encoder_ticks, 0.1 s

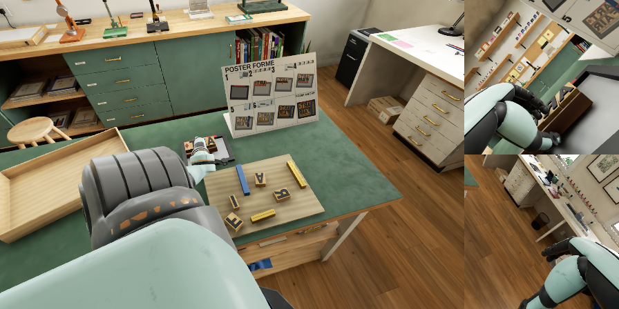R joints 25 33 -10 133 81 -140 89, 413 -224 1061, 0 0 -100, 100 0 0, 81, tips 13 -10 103, 18 89 104, 3 90 105. L joints -18 26 24 86 -21 -55 97, 223 695 829, 11 48 -87, -19 -85 -50, 31, tips 13 -18 105, 17 -60 105, 3 -62 105. Torso joints 345. Base. Head 61 46. Camera 48 71 1476, 31 61 -73, 88 -48 -3
2329,2422,1938,3560,2965,455,3063,81,13,-10,103,18,89,104,3,90,105,1841,2345,2325,3029,1812,1422,3155,31,13,-18,105,17,-60,105,3,-62,105,345,0,0,2048,2746,2573

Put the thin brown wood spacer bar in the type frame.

2329,2422,1938,3560,2965,455,3063,81,13,-10,103,18,89,104,3,90,105,1852,2360,2328,2998,1801,1444,3161,31,13,-18,105,17,-60,105,3,-61,105,345,0,0,2048,2745,2573
